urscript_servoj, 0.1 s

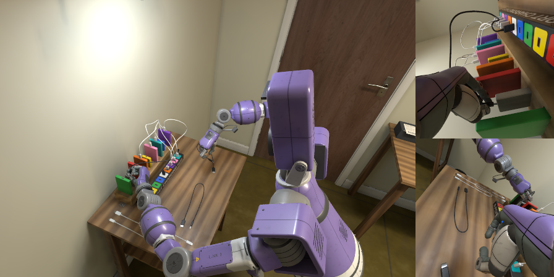R joints 100 75 -85 102 115 -53 -57, 461 -274 119, 2 3 -100, 34 94 4, 10, tips 17 30 106, 18 65 108, 6 43 74, -10 40 66. L joints 82 25 -67 72 18 -2 -31, 721 7 142, 95 -7 -30, 1 98 -21, 0, tips 14 -44 122, 23 -58 126, 5 -53 125, -10 -43 56. Torso joints 400. Base. Camera 177 598 1049, 24 -71 -66, -92 -38 8
servoj([1.7451, 1.3105, -1.4770, 1.7790, 2.0093, -0.9173, -0.9940]) # right
rq_move(230) # right
set_thumb([0.017, 0.030, 0.106]) # right
set_index([0.018, 0.065, 0.108]) # right
set_middle([0.006, 0.043, 0.074]) # right
set_ring([-0.010, 0.040, 0.066]) # right
servoj([1.4271, 0.4326, -1.1702, 1.2533, 0.3177, -0.0281, -0.5368]) # left
rq_move(255) # left
set_thumb([0.014, -0.044, 0.122]) # left
set_index([0.023, -0.058, 0.126]) # left
set_middle([0.005, -0.053, 0.125]) # left
set_ring([-0.010, -0.043, 0.056]) # left
set_torso([0.400])
set_base([0.000, 0.000, 0.0000])

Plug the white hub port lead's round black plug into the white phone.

servoj([1.7467, 1.3048, -1.4763, 1.7718, 2.0099, -0.9207, -0.9941]) # right
rq_move(229) # right
set_thumb([0.017, 0.029, 0.106]) # right
set_middle([0.006, 0.044, 0.074]) # right
set_ring([-0.010, 0.041, 0.065]) # right
servoj([1.4254, 0.4197, -1.1899, 1.2125, 0.3182, -0.0208, -0.5362]) # left
set_thumb([0.022, -0.081, 0.098]) # left
set_index([0.019, -0.031, 0.113]) # left
set_middle([0.005, -0.033, 0.112]) # left
set_ring([-0.010, -0.042, 0.057]) # left
set_base([0.000, 0.000, 0.0001])
